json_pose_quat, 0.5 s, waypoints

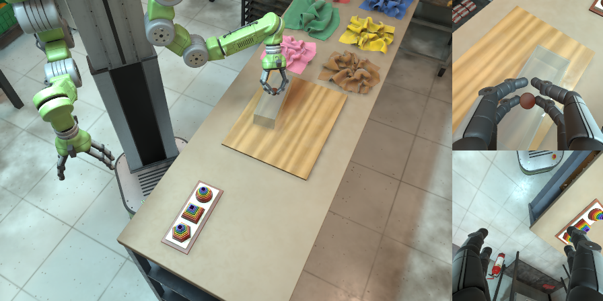R 469 -209 274, 11 0 -99, 15 99 1, 126, tips 18 -74 147, 18 74 147, -18 74 147, -18 -74 147. L 272 526 116, 53 -13 -84, -24 -97 0, 3, tips 18 12 143, 18 -7 143, -18 -19 146, -18 19 146. Base. Camera 1213 -29 1237, -54 19 -82, 37 93 -2
{"right": {"position": [0.469, -0.209, 0.274], "rotation": [0.056, 0.074, 0.996, 0.002], "gripper": 0.126, "thumb": [0.018, -0.074, 0.147], "index": [0.018, 0.074, 0.147], "middle": [-0.018, 0.074, 0.147], "ring": [-0.018, -0.074, 0.147]}, "left": {"position": [0.272, 0.526, 0.116], "rotation": [0.034, 0.952, -0.115, 0.283], "gripper": 0.003, "thumb": [0.018, 0.012, 0.143], "index": [0.018, -0.007, 0.143], "middle": [-0.018, -0.019, 0.146], "ring": [-0.018, 0.019, 0.146]}, "base": [0.000, 0.000, 0.000]}

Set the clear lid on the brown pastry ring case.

{"right": {"position": [0.469, -0.210, 0.274], "rotation": [0.056, 0.074, 0.996, 0.003]}, "left": {"position": [0.385, 0.403, 0.159], "rotation": [0.035, 0.951, -0.125, 0.282], "index": [0.018, -0.007, 0.142], "middle": [-0.018, -0.007, 0.142], "ring": [-0.018, 0.008, 0.142]}}
